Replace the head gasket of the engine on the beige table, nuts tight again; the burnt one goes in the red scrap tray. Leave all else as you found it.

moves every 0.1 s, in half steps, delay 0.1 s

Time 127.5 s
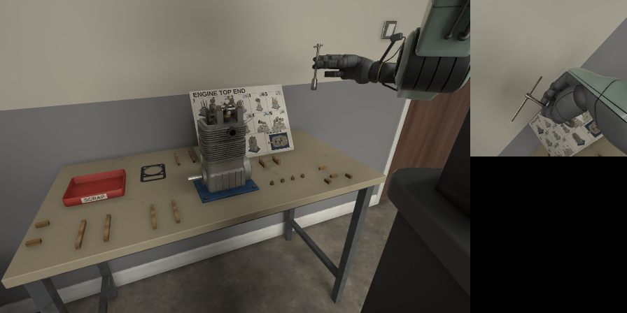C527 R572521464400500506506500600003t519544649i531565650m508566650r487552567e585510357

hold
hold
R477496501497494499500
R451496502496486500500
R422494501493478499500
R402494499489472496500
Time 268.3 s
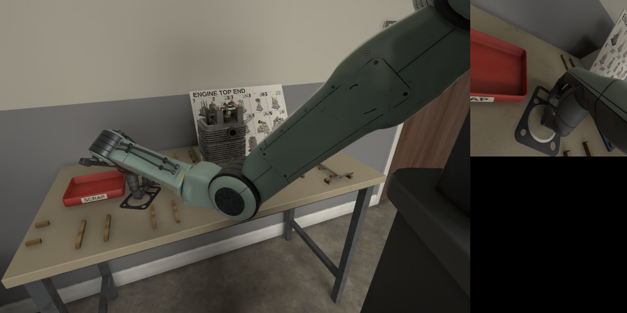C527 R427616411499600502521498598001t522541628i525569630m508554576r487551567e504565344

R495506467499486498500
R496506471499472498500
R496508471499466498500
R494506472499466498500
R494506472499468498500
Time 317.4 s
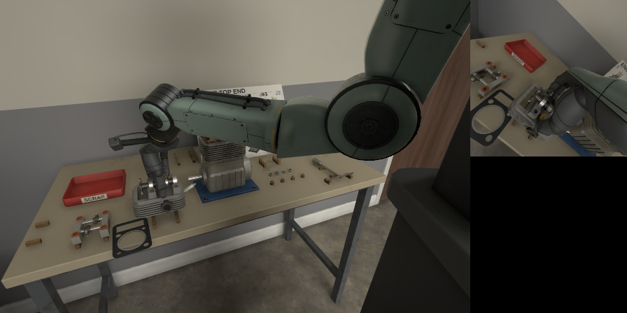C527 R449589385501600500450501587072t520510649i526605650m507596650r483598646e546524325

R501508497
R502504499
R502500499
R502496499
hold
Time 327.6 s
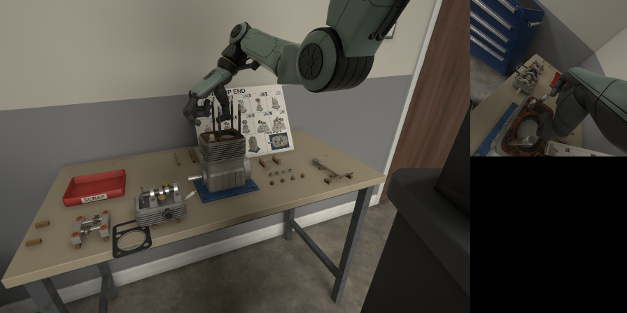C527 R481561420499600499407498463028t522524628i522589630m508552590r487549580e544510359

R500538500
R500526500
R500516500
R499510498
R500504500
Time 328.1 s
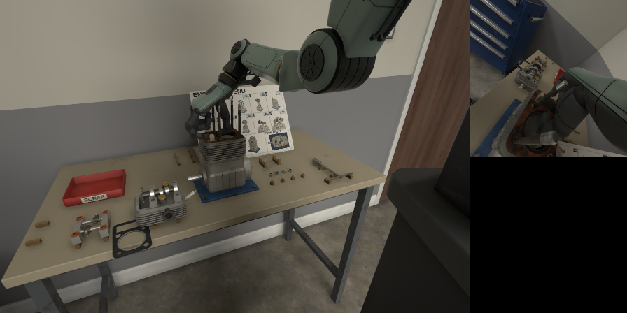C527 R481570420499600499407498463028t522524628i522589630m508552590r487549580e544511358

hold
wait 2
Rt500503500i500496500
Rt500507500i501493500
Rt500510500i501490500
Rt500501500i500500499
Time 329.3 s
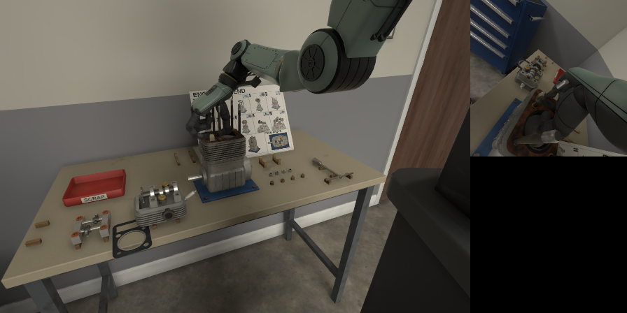C527 R482570420499600499407498463024t522525629i522585630m508552586r487549576e544511358

Rm501500496r500500497
Rm500500496r500500497
Rm500500496r500501497
hold
R499500498m500500497r500501497
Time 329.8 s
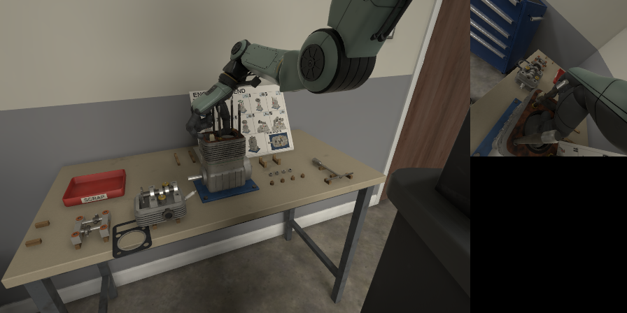C527 R482570420499600499407498463024t522525629i522585630m508552580r487549571e544511358

R499498498
R499496498m500501498r500501498
R499494498
R499490498m500502498r499502499
R500488500
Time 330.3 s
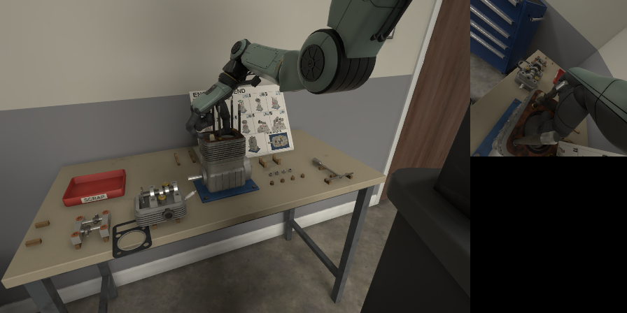C527 R481569420499600499407498463023t522526629i522584630m508553577r487551568e544511358

R500490500t500505498i501495499m500501500
R500488500t500504498i501496499m500499503r500499502
R500486500m500499504r501498504
R500484500
R500478500m500500503r500499503
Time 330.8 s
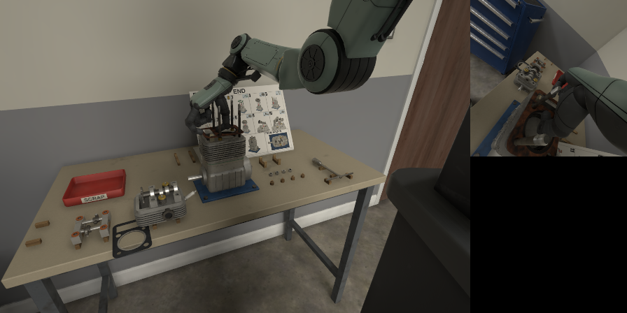C527 R481566420498600499407498463023t522526629i523585631m508553578r486551570e544511358

R500470500
R500468500
R500466500
R500466500
R500466500
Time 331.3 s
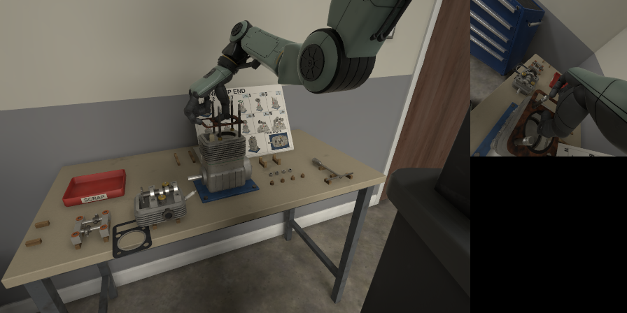C527 R481558420498600499407498463023t522527629i523585631m508553581r486550572e544511358

R500466500
R500466500
R500466500
R500466500
R500466500
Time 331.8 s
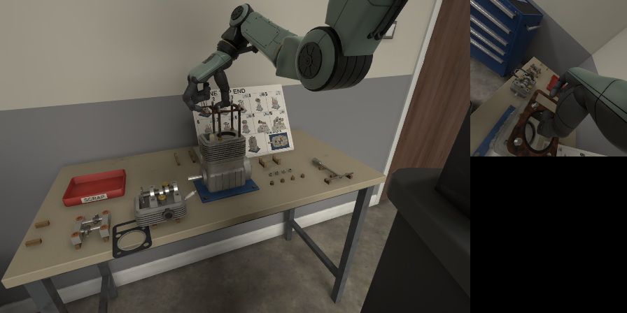C527 R481548420498600500407498463023t522527629i523585631m508553581r486550572e544510360

R500466500
R500470500
R500478500
R500486500
R500494500
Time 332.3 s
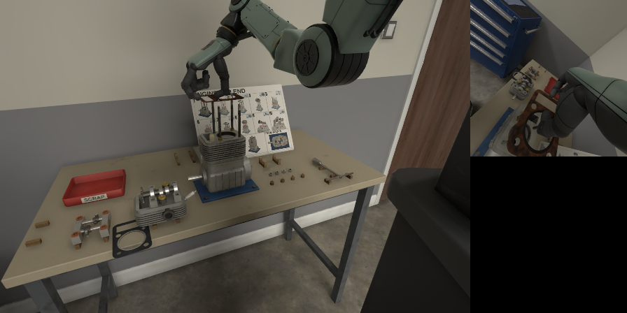C527 R481540420498600500407498463023t522527629i523585631m508553581r486550572e543509362

hold
hold
R481498497500502500500
R457496492503502501500
R432496490505502502500
R416496487508504503500
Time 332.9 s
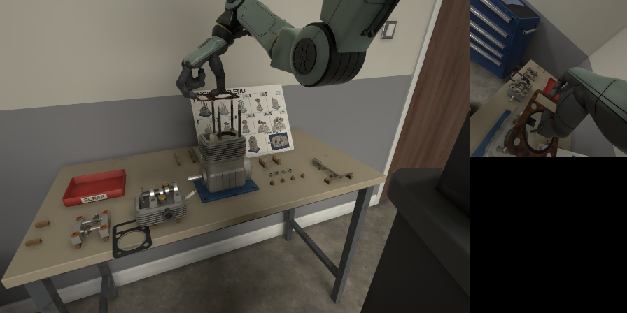C527 R477539419498600500407498464023t522527629i523585631m508553581r486550572e541508362

R410496485508506503500
R410494485508504503500
R409494485508504503500
R409492485507506506500
R410490489507506506500
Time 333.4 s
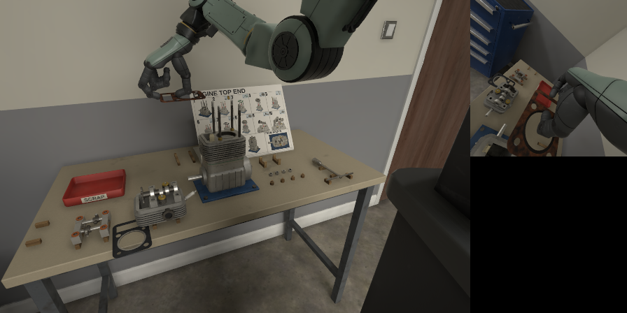C527 R452539415497600506405499467023t522527629i523585631m508553581r486550572e530506361

R409488492509504505500
R408484494509504505500
R410482498509504505500
R410480500507504506500
R410480500507506506500
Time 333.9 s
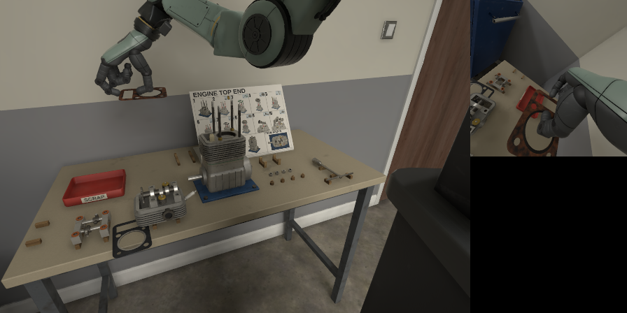C527 R429536414494599512404498471023t522527629i523585631m508553581r486550572e517499362

R410480498509506505500
R410480498509504505500
R410478498509504505500
R408478499509504505500
R409480501509504505500
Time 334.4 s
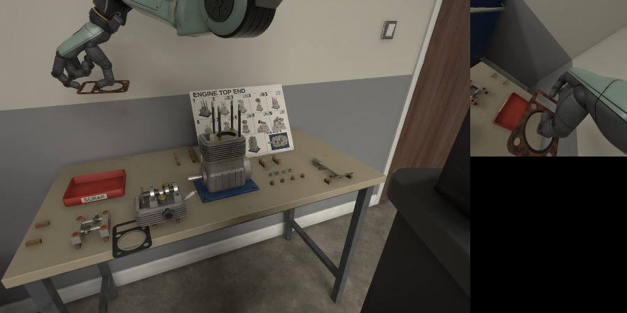C527 R403531413492598519403497475023t522527629i523585631m508553581r486550572e502487363

R415480500507504506500
R431482497506504504500
R451486497506504504500
R476492500
R495496502
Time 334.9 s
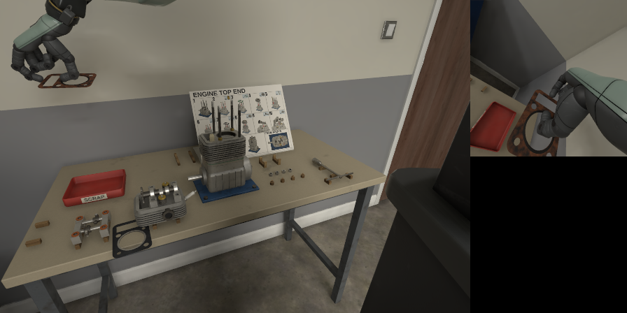C527 R380526413490596525402496479023t522527629i523585631m508553581r486550572e487470364

hold
hold
hold
hold
R500500500
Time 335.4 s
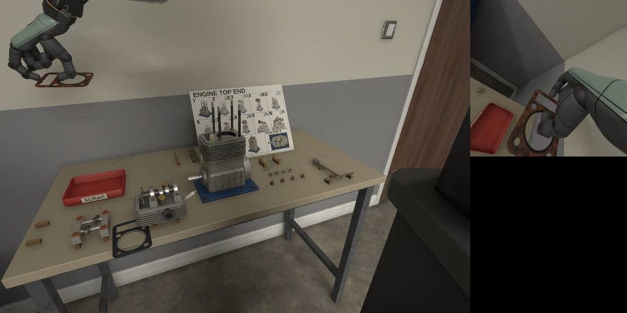C527 R379525413489596526402495479023t522527629i523585631m508553581r486550572e487469364

R502506499e500506500
R502516499e500516500
R500524500e498526501
R500530500e498532501
R500538500e500534500
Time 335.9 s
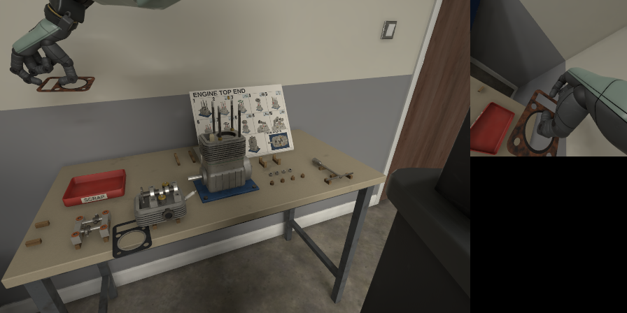C527 R379529413489596526402495479023t522527629i523585631m508553581r486550572e487472364

R500546500e498534501
R500544500e498536501
R500538500e500538500
R502538499e500540500
R502536499e500538500
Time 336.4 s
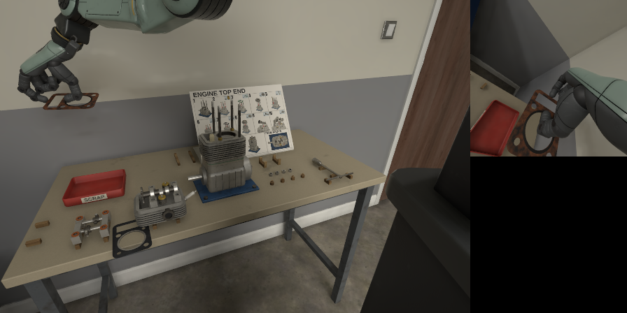C527 R379540413489596526402495479023t522527629i523585631m508553581r486550572e487482365

R500532500e500536500
R500534500e498536501
R500536500e500536500
R500536500e500536500
R500534500e500538500
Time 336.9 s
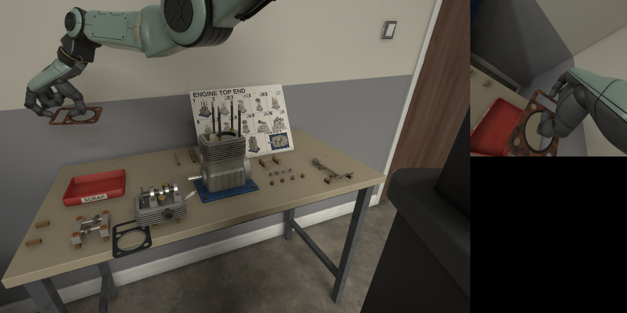C527 R379551413489596526402495479023t522527629i523585631m508553581r486550572e487493364

R502538499e500540500
R502538499e500538500
R500534500e500536500
R500536500e498536501
R500538500e500536500
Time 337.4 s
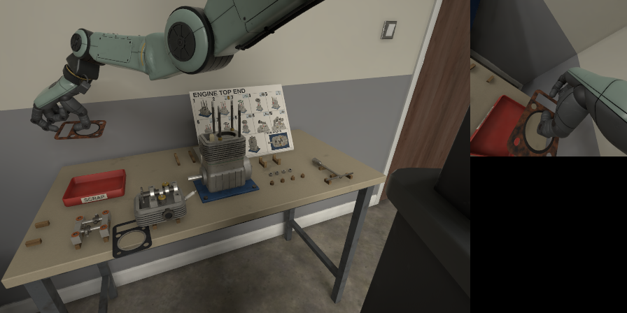C527 R379561413489596526402495479023t522527629i523585631m508553581r486550572e487503364

R500536500e500536500
R500534500e500538500
R502534499e500540500
R502538499e500538500
R500538500e498536501
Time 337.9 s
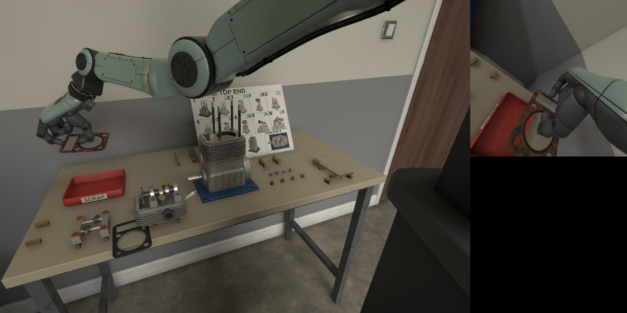C527 R379572413489596526402495479023t522527629i523585631m508553581r486550572e487514364

R500536500e498538501
R500536500e500538500
R502536499e500538500
R500534500e500536500
R500536500e498536501
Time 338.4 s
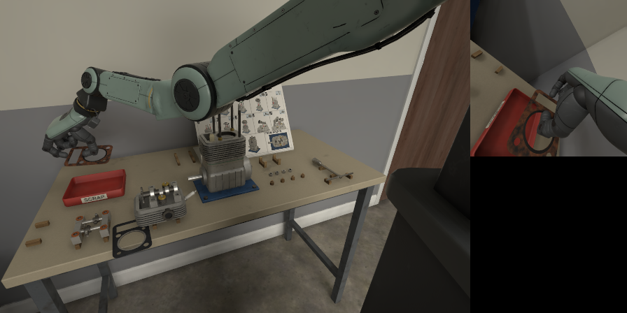C527 R379582413489596526402495479023t522527629i523585631m508553581r486550572e487524364

R500536500e500538500
R502538499t501504499i500496499m500500501e500538500
R502534499e500536500
R500530500e498534501
R500522500e498536501
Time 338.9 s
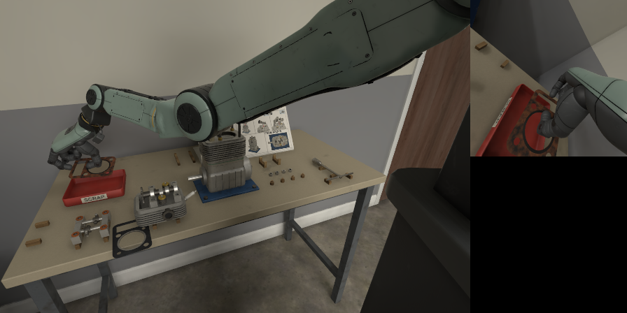C527 R379592413490596526402495479023t522527629i523585631m508553582r486550572e487535364

R500514500e500526500
Re500510500
hold
hold
R502502499
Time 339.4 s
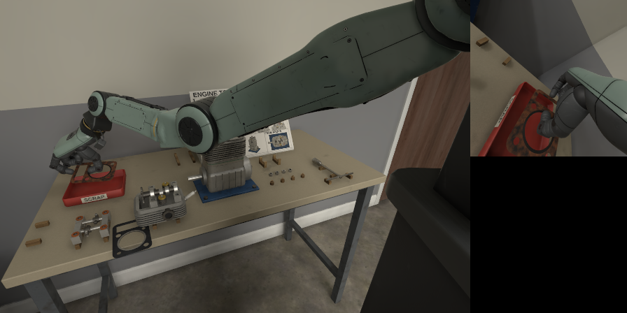C527 R379596413489596526402495479023t522527629i522585631m508553582r486550572e487540364

hold
R500502500
R499504503506496504500
R501510506511494510500
R501522508511494510500
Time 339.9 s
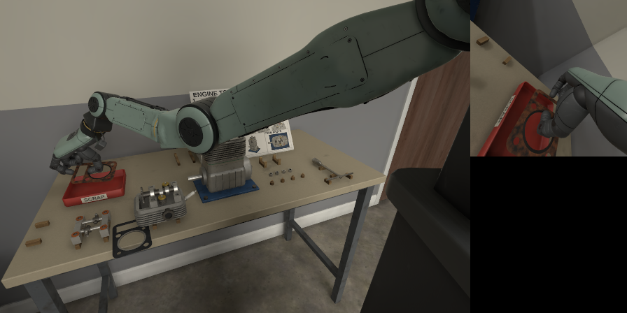C527 R379597413488595528403494478023t522527629i522585631m508553582r486550572e488541364

R501532506510496507500
R500534504506498504500
R500532500
R500524500
R502520499
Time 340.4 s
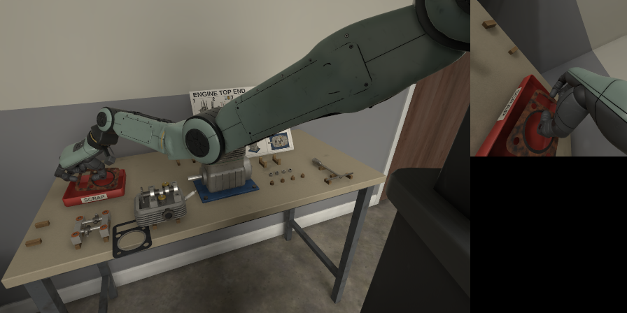C527 R378604415481592533404490474023t523527629i522585631m508553582r486550572e490545363

R502514499
R500508500
R500504500
hold
hold
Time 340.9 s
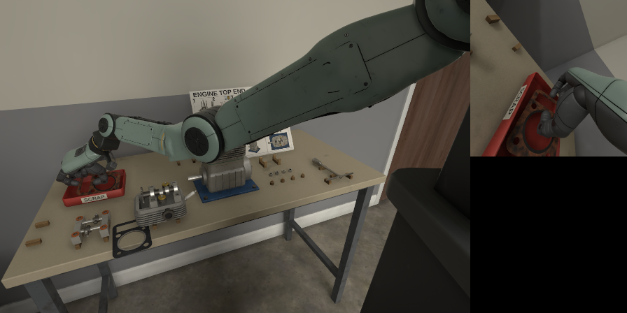C527 R378608415481592534404490474023t523527629i522585631m508553582r486550572e490545363

hold
Rt500502499i500497499
Rt500501500i500499500
Rt500499500i500501500
hold
Rt500498500i500502500
Rt500498500i500502500
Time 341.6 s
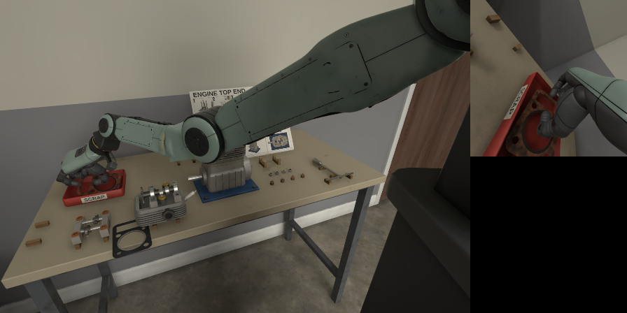C527 R379608415481592534404490474024t523526629i522586631m508553582r486550572e490545363

Rt500497500i500503500
Rt500497500
hold
hold
R500498500t499499499
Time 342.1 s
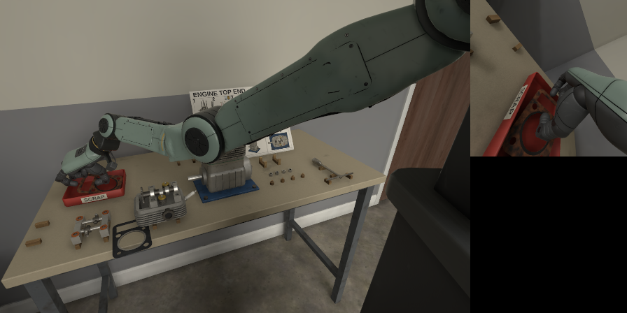C527 R379608415481592534404490474030t523522629i522589631m508553582r486550572e490545363

R500494500t499500499
R500488500
R500482500
R500472500t500501500
R502460499
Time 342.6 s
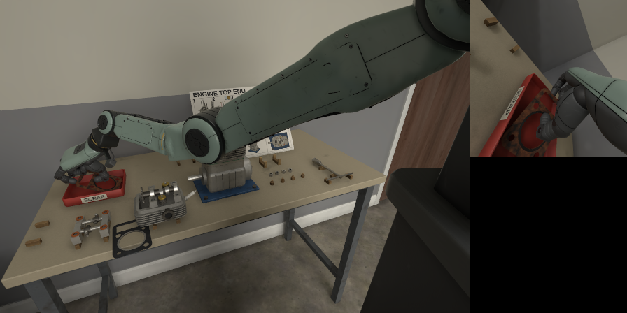C527 R379605415481592534404490474031t522521629i522589631m508553582r486550572e490545363

R500456500
R500462500t500501500m500500503r500499503
R500474500t500501500m500499505r500499505
R501488502t500501500m500499505r500499505
Rm500500504r500500504
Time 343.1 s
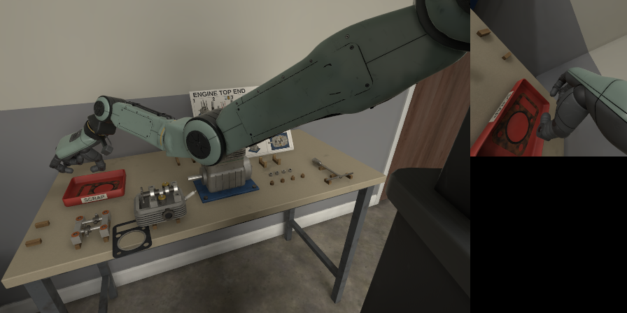C527 R379596415481592534404490474029t522523629i522589631m508552586r486549576e490546363

R500500500
hold
Rm500500501
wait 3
R500498500
R500490500e502494499
R500478500e502482499
R502468499e502470499
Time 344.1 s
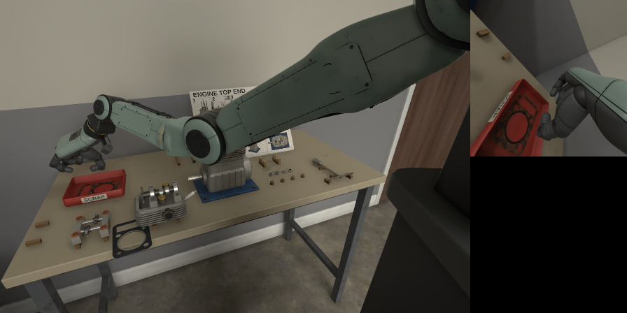C527 R379595415481592534404490474028t522523629i522589631m508553589r486549579e490546363

R502458499e502462499
R500450500e500460500
R500456500e500462500
R500462500e500464500
R500466500e500464500
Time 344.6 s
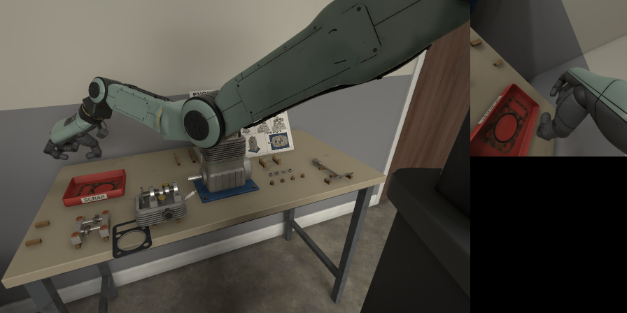C527 R379583415481592534404490474028t522523629i522589631m508553589r486549579e490536363

R500466500e500464500
R500462500e502464499
R500462500e502464499
R500464500e502464499
R502466499e502464499
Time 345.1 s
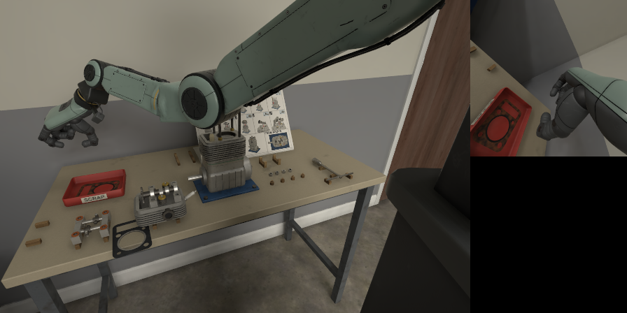C527 R379574415481592534404490474028t522523629i522589631m508553589r486549579e490526363

R502462499e502462499
R500462500e500460500
R500462500e500460500
R500460500e500460500
R500458500e500460500
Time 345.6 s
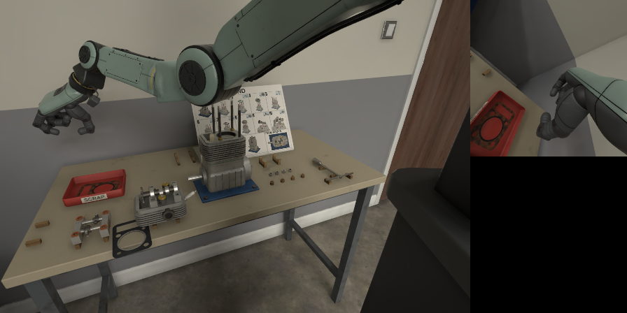C527 R379563415481592534404490474028t522523629i522589631m508553589r486549579e490515363

R500460500e500462500
R500464500e500464500
R500470500e502466499
R500478500e502466499
R502488499e502478499
